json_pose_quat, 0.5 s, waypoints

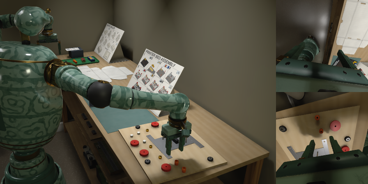R 177 -734 67, 1 1 -100, -86 52 0, 50. L 463 286 239, 0 0 -100, 78 -62 0, 110. Base. Camera -659 -1074 720, 78 48 -41, 53 -85 1
{"right": {"position": [0.177, -0.734, 0.067], "rotation": [0.007, -0.492, 0.871, 0.002], "gripper": 0.050}, "left": {"position": [0.463, 0.286, 0.239], "rotation": [0.001, -0.900, -0.436, -0.001], "gripper": 0.110}, "base": [0.000, 0.000, 0.000]}

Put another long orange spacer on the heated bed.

{"right": {"position": [0.168, -0.750, 0.059], "rotation": [0.003, -0.492, 0.871, 0.000]}}
